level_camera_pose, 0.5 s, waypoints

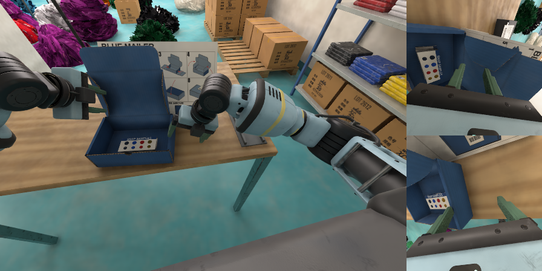R -56 406 340, -41 90 14, 91 40 9, 101. L -301 288 374, 6 72 69, 3 -70 72, 42. Base. Head -13 50. Camera 473, 0 76 64, 100 0 0
R486601335459590514591540509101 L425572343506572569503430572042 B500500500 E500500

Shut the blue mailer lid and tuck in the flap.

R486606335465593513594534508100 L437544353502585552490448585076 E499500
